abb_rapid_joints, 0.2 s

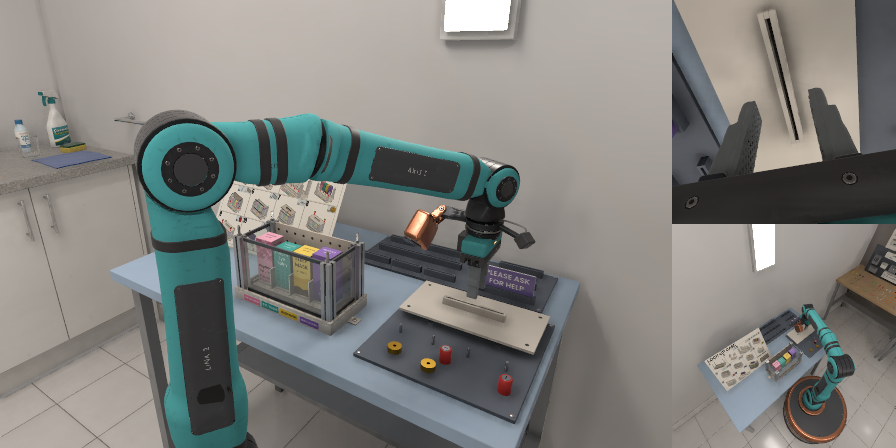R joints 42 -4 110 0 75 -121, 466 -359 908, 0 1 -100, -98 19 0, 40. Base. Camera -402 -427 1377, 85 37 -37, 40 -92 -1
MoveAbsJ [41.7,-4.4,110.0,0.3,74.6,-120.9], vmax, fine, tool0;
g_MoveTo 39.7;
Set_base [0.0,0.0,0.0];

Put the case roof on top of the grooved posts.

MoveAbsJ [41.7,-4.1,111.5,0.4,72.7,-120.8], vmax, fine, tool0;
Set_base [0.1,0.1,0.0];
